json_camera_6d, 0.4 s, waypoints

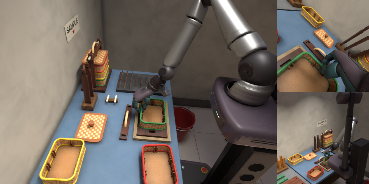R 15 90 922, -1 77 63, -99 9 -12, 0, tips 18 42 124, 20 55 123, 7 53 121, -10 40 66, -21 39 60. Base. Camera 717, 6 -77 -63
{"arm": {"position": [0.015, 0.090, 0.922], "rotation": [0.149, 0.627, -0.765, -0.989, 0.090, -0.119], "gripper": 0.000, "thumb": [0.018, 0.042, 0.124], "index": [0.020, 0.055, 0.123], "middle": [0.007, 0.053, 0.121], "ring": [-0.010, 0.040, 0.066], "little": [-0.021, 0.039, 0.060]}, "base": [0.000, 0.000, 0.000]}

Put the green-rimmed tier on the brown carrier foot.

{"arm": {"position": [0.015, 0.090, 0.922], "rotation": [0.153, 0.621, -0.769, -0.988, 0.099, -0.117], "gripper": 0.007, "thumb": [0.018, 0.036, 0.124], "index": [0.019, 0.061, 0.123], "middle": [0.008, 0.057, 0.122], "ring": [-0.010, 0.040, 0.066], "little": [-0.021, 0.039, 0.061]}, "base": [0.000, -0.001, 0.000]}
